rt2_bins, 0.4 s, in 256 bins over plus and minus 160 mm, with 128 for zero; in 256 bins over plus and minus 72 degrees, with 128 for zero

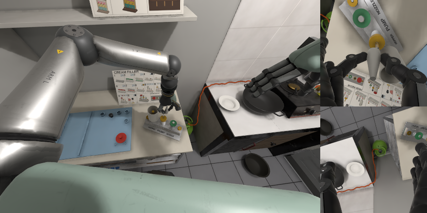R 410 -344 1360, 0 0 -100, 0 100 0, 126, tips 0 -75 145, 23 74 147, 0 74 147, -23 74 147. L 501 4 1065, 0 0 -100, -59 81 1, 18, tips 0 19 144, 23 -79 145, 0 -17 146, -23 -77 145. Base. Camera 129 5 1601, 60 6 -80, 10 -99 0

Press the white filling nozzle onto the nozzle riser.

0 128 128 128 128 128 128 0 128 128 128 128 128 128 128 128 128 128 128 128 119 88 92 128 128 130 248 128 128 128 128 128 128 128 128 128 128 128 128 128 128 128
